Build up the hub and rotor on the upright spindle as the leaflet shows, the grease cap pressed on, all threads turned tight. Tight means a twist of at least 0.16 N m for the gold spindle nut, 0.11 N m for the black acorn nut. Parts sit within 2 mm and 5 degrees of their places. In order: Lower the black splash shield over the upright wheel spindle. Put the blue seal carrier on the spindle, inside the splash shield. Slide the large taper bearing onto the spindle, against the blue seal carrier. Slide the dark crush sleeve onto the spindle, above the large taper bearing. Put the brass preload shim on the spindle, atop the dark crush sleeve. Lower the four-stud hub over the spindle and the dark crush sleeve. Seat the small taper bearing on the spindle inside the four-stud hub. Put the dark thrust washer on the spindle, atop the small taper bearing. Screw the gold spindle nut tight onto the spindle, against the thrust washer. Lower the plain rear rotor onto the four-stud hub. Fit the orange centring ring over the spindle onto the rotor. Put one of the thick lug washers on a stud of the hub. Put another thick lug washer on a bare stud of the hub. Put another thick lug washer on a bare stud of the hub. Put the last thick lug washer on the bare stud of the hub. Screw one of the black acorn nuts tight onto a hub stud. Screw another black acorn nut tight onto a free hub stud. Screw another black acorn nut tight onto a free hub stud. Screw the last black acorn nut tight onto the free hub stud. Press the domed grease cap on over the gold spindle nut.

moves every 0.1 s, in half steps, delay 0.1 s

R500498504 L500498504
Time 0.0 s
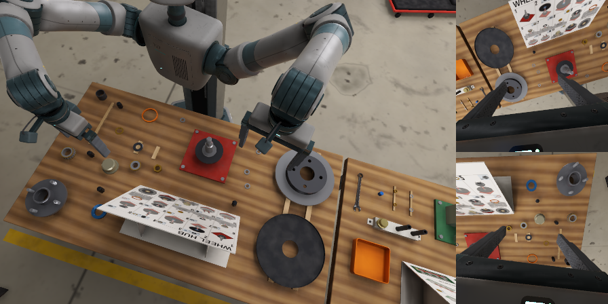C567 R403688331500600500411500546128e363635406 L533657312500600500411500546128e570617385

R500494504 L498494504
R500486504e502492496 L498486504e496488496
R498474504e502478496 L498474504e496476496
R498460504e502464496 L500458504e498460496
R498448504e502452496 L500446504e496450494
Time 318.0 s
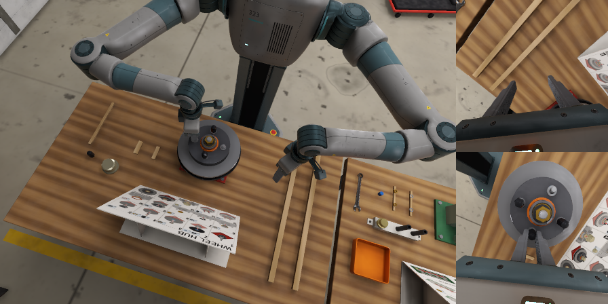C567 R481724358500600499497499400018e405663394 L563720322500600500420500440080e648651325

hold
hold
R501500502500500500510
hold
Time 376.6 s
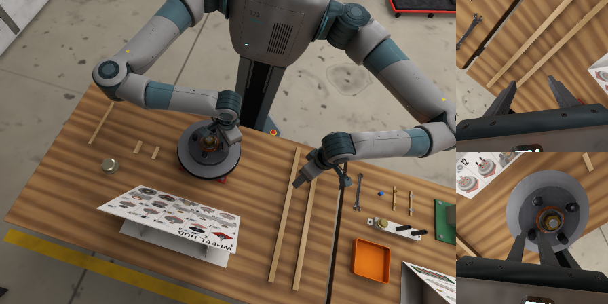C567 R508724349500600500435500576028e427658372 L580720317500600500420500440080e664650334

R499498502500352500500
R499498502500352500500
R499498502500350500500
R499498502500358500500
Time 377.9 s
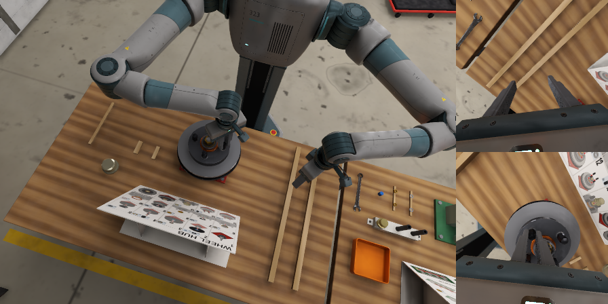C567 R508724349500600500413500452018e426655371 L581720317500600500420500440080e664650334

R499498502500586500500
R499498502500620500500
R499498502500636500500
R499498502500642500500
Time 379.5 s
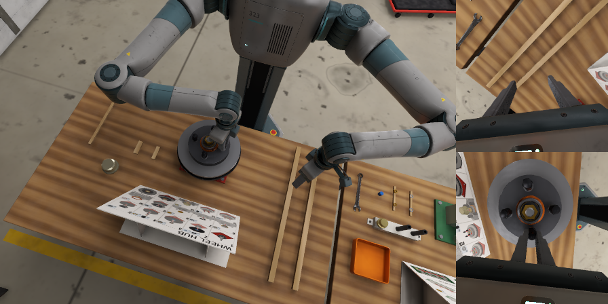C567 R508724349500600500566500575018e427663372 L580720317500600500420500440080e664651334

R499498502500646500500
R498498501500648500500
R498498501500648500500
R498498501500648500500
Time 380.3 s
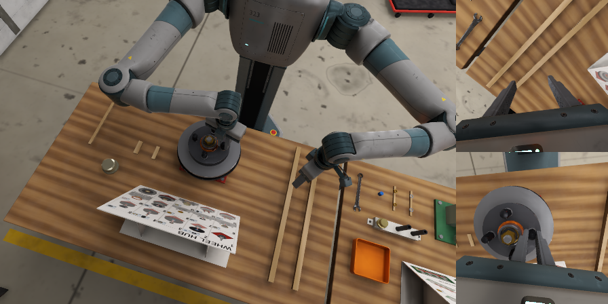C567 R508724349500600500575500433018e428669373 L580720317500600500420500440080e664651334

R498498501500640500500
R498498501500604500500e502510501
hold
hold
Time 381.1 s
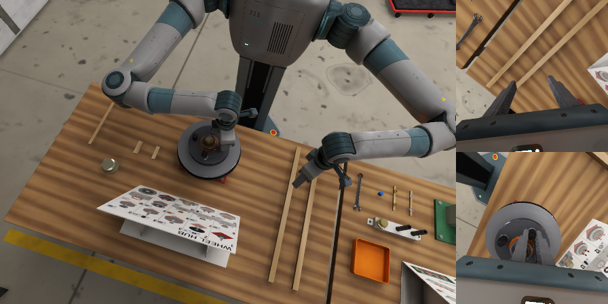C567 R508724349500600500509500400018e428671373 L580720317500600500420500440080e664650334

hold
R499500504500492500500
R499500504500454500500
R499498504500412500500
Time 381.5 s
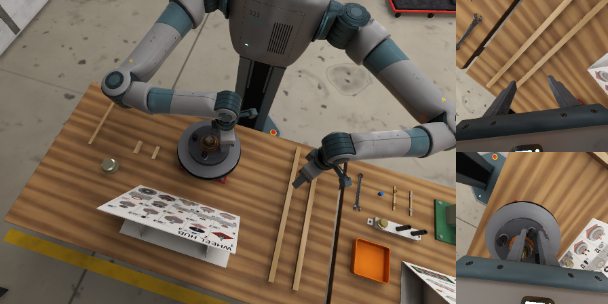C567 R508724349500600500511500401028e428671373 L580720317500600500420500440080e664650334

R499498502500378500500
R499498502500360500500
R499498502500354500500
R499498502499352498500
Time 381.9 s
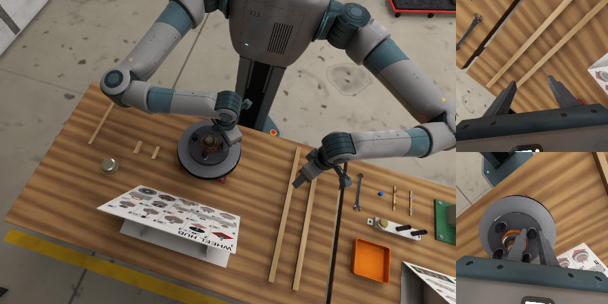C567 R508724349500600500559500420028e428669373 L580720317500600500420500440080e664650334

R499498502499350498500
R499498502500350500500e495478497
R499498502500350500500
R501498502500350500500
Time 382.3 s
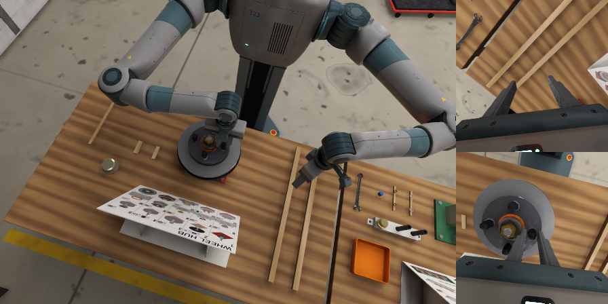C567 R508724349500600500599500487028e427666373 L580720317500600500420500440080e664650334

R499498502500350500500
R499498502499350498500
R499498502499350498500
R499498502500352500500
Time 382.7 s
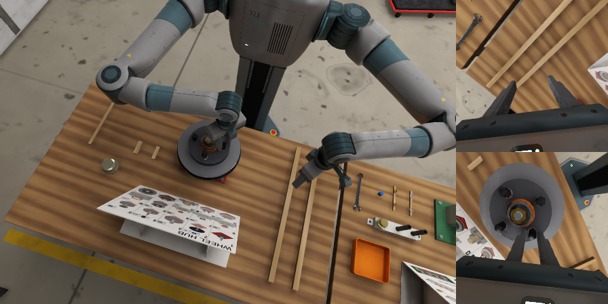C567 R508724349500600500578500562028e427663372 L580720317500600500420500440080e664651334

R499498502500352500500e498482499
R499498502500350500500
R499498502500350500500
R499498502500350500500
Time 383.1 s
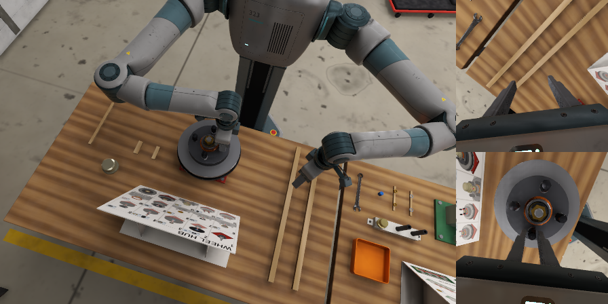C567 R508724349500600500499500600028e427660372 L580720317500600500420500440080e664650334

R499496502500350500500
R499498502500350500500
R499498504500350500500
R499498504500350500500e499480498
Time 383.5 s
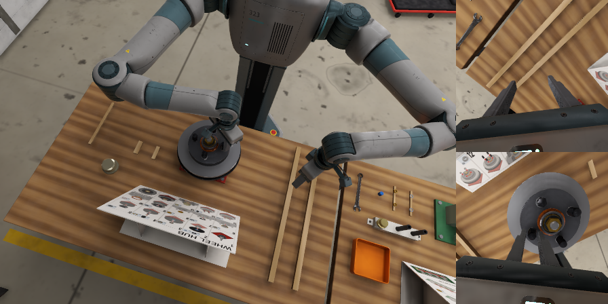C567 R508724349500600500427500569028e426658372 L580720317500600500420500440080e664650334

R499498502500350500500
R499498502500352500500
R499498502500352500500
R499498502500358500500
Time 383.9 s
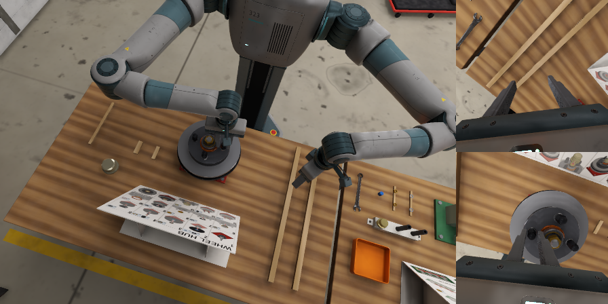C567 R508724349500600500400500495028e426655371 L580720317500600500420500440080e664651334

R499498502500394500500
hold
hold
R499498502500490500472
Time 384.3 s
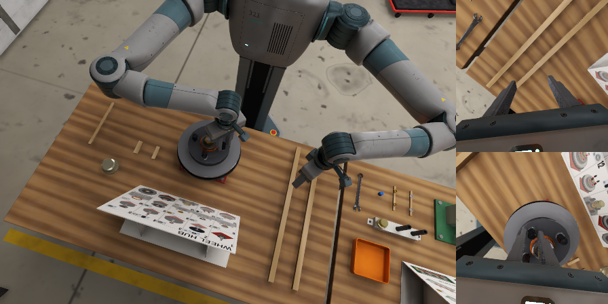C567 R508724349500600500417500444028e426654371 L580720317500600500420500440080e664651334

hold
hold
hold
R499498502500508500500
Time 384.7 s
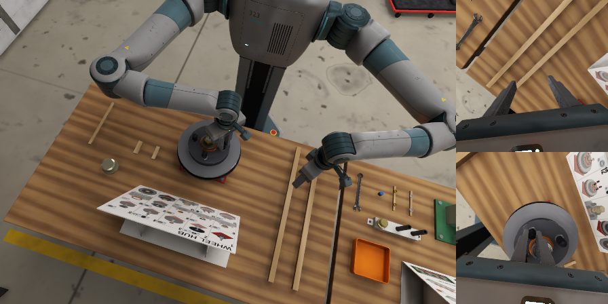C567 R508724349500600500419500442018e426654371 L580720317500600500420500440080e664651334

R499498502500546500500
R499498502500590500500
R499498502500624500500
R499498502500640500500
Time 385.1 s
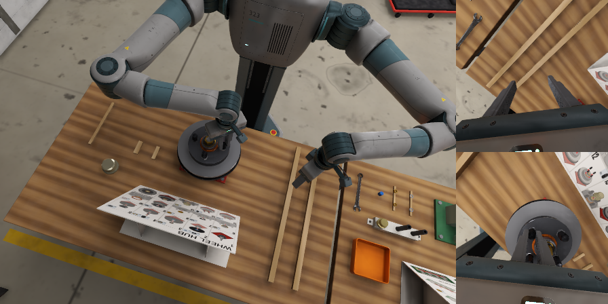C567 R508724349500600500406500466018e426655371 L580720317500600500420500440080e664651334

R499498502500646500500e500506500
R499498502500648500500
R499498502500648500500
R499498502500650500500
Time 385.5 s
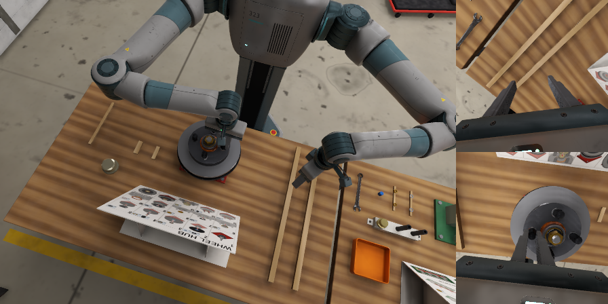C567 R508724349500600500409500542018e426656371 L580720317500600500420500440080e664651334

R499498502500650500500
R499498502500650500500
R499498502500650500500
R499498502500650500500
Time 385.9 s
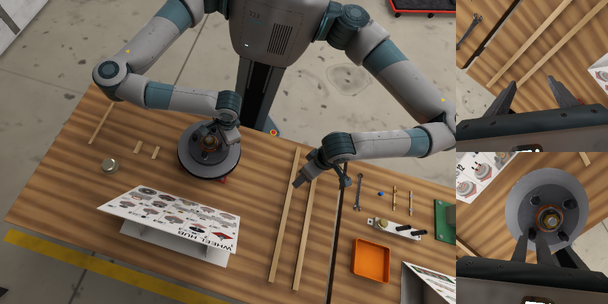C567 R508724349500600500467500595018e426659372 L580720317500600500420500440080e664651334

R499498502500650500500
R499498502500650500500
R499498502500650500500
R499498502500650500500
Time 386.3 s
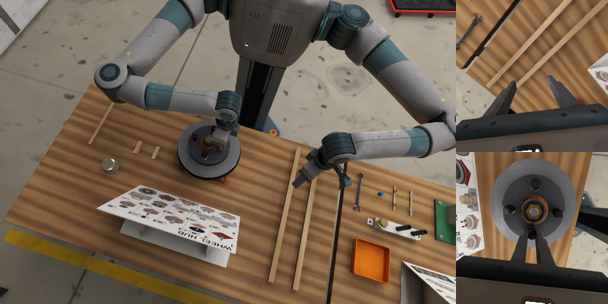C567 R508724349500600500554500584018e427662372 L580720317500600500420500440080e664651334

R499498502500650500500
R499498502500650500500e502510501
R499498502500648500500
R499498502500648500500
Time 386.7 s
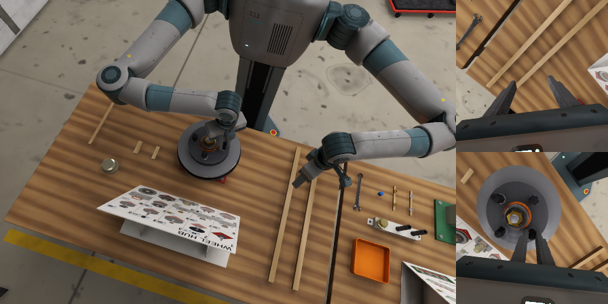C567 R508724349500600500598500519018e427664372 L580720317500600500420500440080e664651334

R499498502500650500500
R499498502500650500500
R499498502500650500500
R499498502500650500500
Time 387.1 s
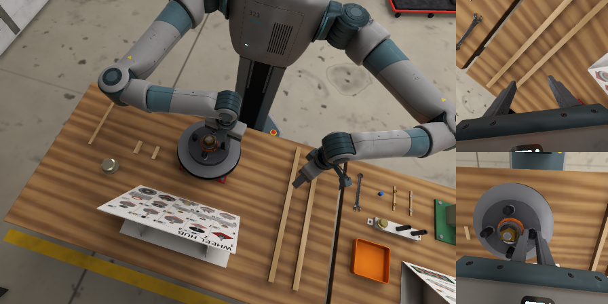C567 R508724349500600500582500442018e427667373 L580720317500600500420500440080e664651334

R499498502500650500500
R499498502500642500500
R499498502500604500500
R499498502500562500500
